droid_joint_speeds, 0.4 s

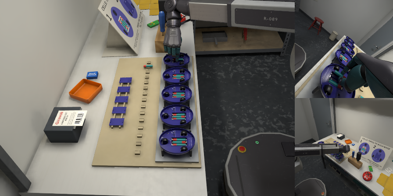R joints 33 82 154 38 -104 -118, 566 -206 61, 0 13 -99, 5 99 13, 0, tips 15 37 122, 17 58 121, 6 33 75, -8 29 68, -17 31 60. Torso joints 689. Base. Camera 546 790 778, 13 -71 -69, -99 -8 -10

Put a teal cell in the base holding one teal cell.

[0.00, -0.03, 0.001, 0.00, 0.02, -0.02, 1.00, 0.000, 0.000, 0.000, -0.002, 0.002, 0.000, 0.000, 0.001, -0.004, 0.000, 0.000, 0.000, 0.000, 0.000, 0.000, 0.000, 0.000, 0.000, 0.000]
